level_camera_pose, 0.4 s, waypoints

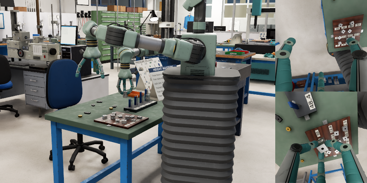R -75 434 1951, 0 100 0, 14 0 -99, 24, tips 0 -18 146, 18 10 146, -19 11 146. L -240 280 1690, 0 100 0, 22 0 97, 142, tips 0 82 147, 71 -41 147, -71 -41 147. Base. Camera 582, 0 22 98, 100 -1 0
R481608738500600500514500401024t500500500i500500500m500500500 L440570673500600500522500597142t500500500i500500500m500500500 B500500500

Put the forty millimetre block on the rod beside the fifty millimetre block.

R498607778500600500503500400009t500509496i487494494m513491493
